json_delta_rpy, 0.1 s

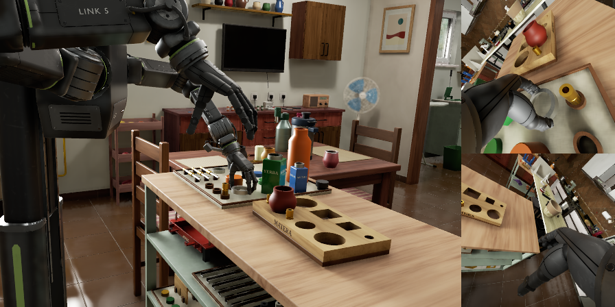R 361 -421 318, 0 0 -100, 98 -18 0, 81, tips 13 -10 103, 18 89 104, 3 90 105, -11 90 102, -24 88 86. L 480 160 37, 0 1 -100, -76 66 0, 57, tips 13 -8 105, 20 -78 107, 5 -76 105, -8 -33 53, -17 -33 48. Base. Camera 307 -1086 426, 11 97 -21, 99 -10 4

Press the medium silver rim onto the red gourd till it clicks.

{"left": {"position": {"x": 4.4, "y": -10.2, "z": 15.3}, "rotation": {"roll": 0.0, "pitch": 0.5, "yaw": 0.0}, "grip": 0.52, "thumb": {"thumb_x": 0.2, "thumb_y": -1.3, "thumb_z": -0.9}, "middle": {"middle_x": 0.0, "middle_y": 1.2, "middle_z": -0.5}}}
